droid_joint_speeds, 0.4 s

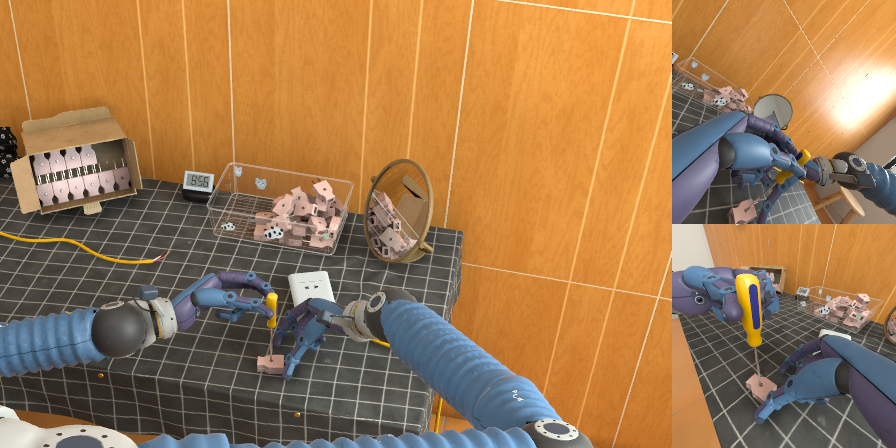R joints 79 66 -93 100 127 -33 -12, 677 -293 628, -31 56 -77, 88 47 -1, 37, tips 15 4 144, 15 78 142, 6 35 80, -9 31 70. L joints 51 20 -68 104 -15 -20 147, 662 -267 748, -1 -100 -2, -100 1 -3, 13, tips 17 -27 145, 24 -55 142, 7 -54 142, -9 -29 61. Torso joints 217. Camera -521 -616 1936, 76 15 -64, 23 -97 3

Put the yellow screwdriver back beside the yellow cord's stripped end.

[0.00, 0.00, 0.00, 0.00, 0.00, 0.00, 0.00, 0.68, 0.000, 0.000, 0.000, 0.000, 0.000, 0.000, 0.000, 0.000, 0.000, 0.000, 0.000, 0.000, -0.66, -0.53, 0.32, 0.14, -1.15, -1.15, 0.03, 1.00, 0.000, 0.000, 0.000, 0.000, 0.000, 0.000, 0.000, 0.000, 0.000, 0.000, 0.000, 0.000, -0.001]
